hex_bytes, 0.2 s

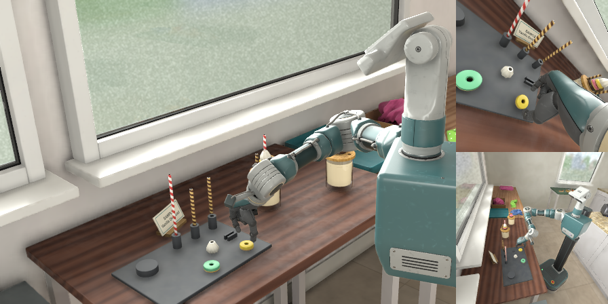R 0 762 1319, 7 100 5, -58 0 81, 31, tips 15 15 124, 15 79 125, 6 44 74, -9 41 66, -21 39 59. Base. Camera 816, -2 37 93, 100 6 0

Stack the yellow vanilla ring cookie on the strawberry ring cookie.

8107FF86E800800800ACF800800800800800800800800800800800800800800800800800800
